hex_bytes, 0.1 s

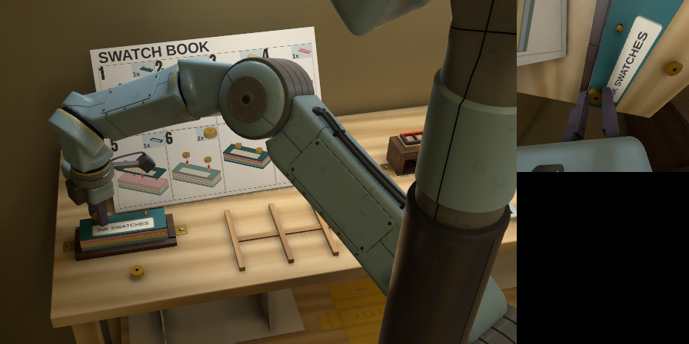R -271 710 782, -1 100 0, 67 1 -74, 20. Base. Camera 763, 0 62 79, 100 0 0

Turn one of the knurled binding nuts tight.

7EB7FD801803801A84CFC800800800
